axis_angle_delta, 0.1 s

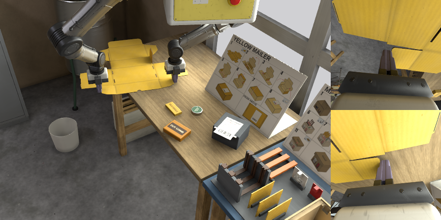R 304 74 17, 0 0 -100, 15 -99 0, 0. L 247 452 18, 0 1 -100, 15 -99 -1, 0. Base. Camera -1152 250 1059, 76 -7 -65, -8 -100 1

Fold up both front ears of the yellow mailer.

right position: 2.8 -2.0 0.1; rotation: 0.06 -0.01 1.00 8.0; gripper: 0.0
left position: -2.2 -3.8 0.0; rotation: -0.12 0.03 0.99 8.1
base: 0.0 0.0 0.0
